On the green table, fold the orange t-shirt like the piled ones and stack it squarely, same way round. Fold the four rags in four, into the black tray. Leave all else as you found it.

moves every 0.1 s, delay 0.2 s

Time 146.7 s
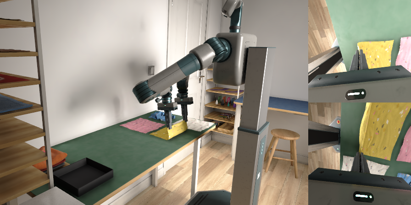C514 R558633664513599490420517558003e577530743 L527634624513599489421517558002e489557552

R476505519494500491500 L476505519494500492500
R476509519494501492500 L476509518494500492500
R477512518494500493500 L477512518494500492500
R478514517494500493500 L478514517495500493500
R480516517495500494500 L479515517496500494500
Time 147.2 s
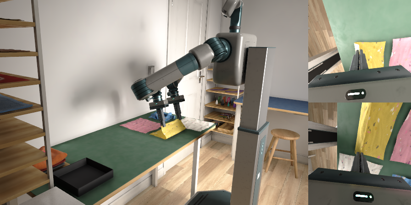C514 R549634672525595481423531556003e579530744 L517634631525595481424531556002e487556562

R481518516496500495500 L479517516496500495500
R482520515497500496500 L481520515496500496500
R482522514497500496500 L482522514497500496500
R485523512497500496500 L484522512497500497500
R486521511498500497500 L487521510498500497500
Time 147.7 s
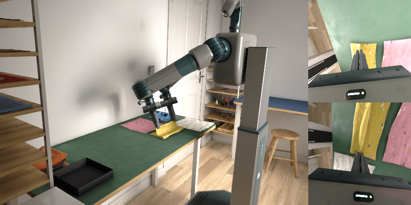C514 R540640678532591474426541553003e578537741 L509640638533591474427542554002e487558572

R490518508498500498500 L490517508498500498500
R493513506499500499500 L493514505
R497509504 L496508504
hold
hold
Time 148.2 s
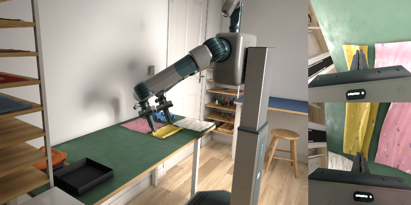C514 R535648682536588471428547552003e576545735 L504648642537588471429547552002e489561581

hold
hold
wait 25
R501499500503500503507 L501499499503500504507
R502499500506500507516 L502499499506500507516e496496486
R502499500509500511500e500483511 L502499499508500511500
